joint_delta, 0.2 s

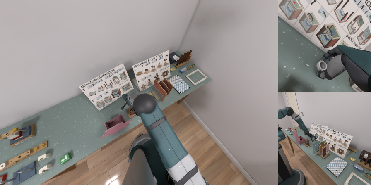R joints -91 68 90 -15 0, 32 610 22, 0 0 -100, -2 100 0, 37, tips 15 20 124, 24 72 125, 7 72 125. Torso joints 788. Base. Head 61 62. Camera -29 229 900, 22 40 -89, 87 -49 0

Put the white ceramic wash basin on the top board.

R500500500500500492t500504500i500495500m500496500 B500500500
